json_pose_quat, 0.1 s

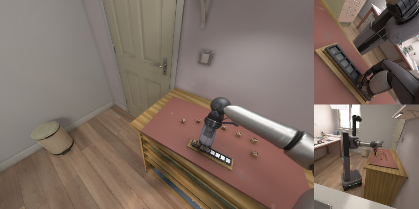R 395 -215 906, 13 -5 -99, -83 54 -14, 9, tips 13 24 105, 13 54 105, 5 37 63, -8 34 55. Base. Head 0 40. Camera 135 -2 1374, 76 0 -64, 0 -100 0
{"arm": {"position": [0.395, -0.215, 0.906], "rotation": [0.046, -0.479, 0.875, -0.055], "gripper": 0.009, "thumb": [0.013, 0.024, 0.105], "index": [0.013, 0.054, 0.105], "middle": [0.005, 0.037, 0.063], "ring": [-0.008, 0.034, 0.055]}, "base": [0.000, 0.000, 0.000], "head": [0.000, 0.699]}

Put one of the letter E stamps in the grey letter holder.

{"arm": {"position": [0.396, -0.216, 0.904], "rotation": [0.020, -0.479, 0.878, -0.005], "gripper": 0.000, "thumb": [0.013, 0.028, 0.104], "index": [0.012, 0.052, 0.105], "ring": [-0.008, 0.034, 0.056]}, "head": [0.001, 0.700]}
